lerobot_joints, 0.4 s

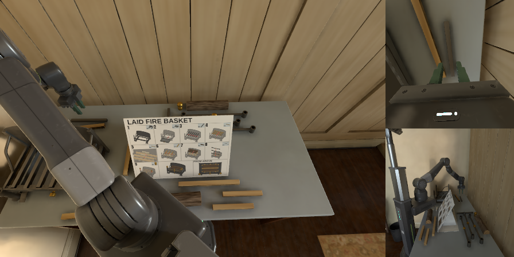R joints 9 66 59 0 55 -46, 684 -160 105, 0 0 -100, 60 -80 -1, 31. Torso joints 521. Base. Camera -122 -56 810, 34 -43 -83, -78 -62 0
{"j1.pos": 8.6, "j2.pos": 66.5, "j3.pos": 58.7, "j4.pos": 0.2, "j5.pos": 55.0, "j6.pos": -45.9, "grip.pos": 28, "t1.pos": 520.6, "forward.pos": 0.0, "left.pos": 0.0, "turn_left.pos": 0.0}

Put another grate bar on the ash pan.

{"j1.pos": 8.6, "j2.pos": 67.0, "j3.pos": 58.5, "j4.pos": -0.2, "j5.pos": 54.4, "j6.pos": -47.1, "grip.pos": 28, "t1.pos": 520.5, "forward.pos": -0.1, "left.pos": 0.1, "turn_left.pos": 0.0}
